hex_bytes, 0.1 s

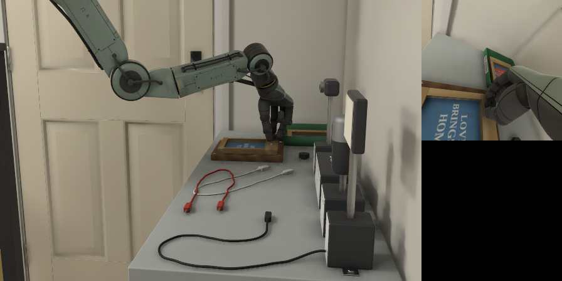R 181 323 1534, -1 100 0, 60 0 80, 18, tips 16 38 148, 31 74 150, 7 76 149, -14 49 74. Base. Camera 373, 0 22 98, 100 1 0

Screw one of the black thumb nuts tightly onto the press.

800800800801808919F868008008008008008008008008008008077F3800800800
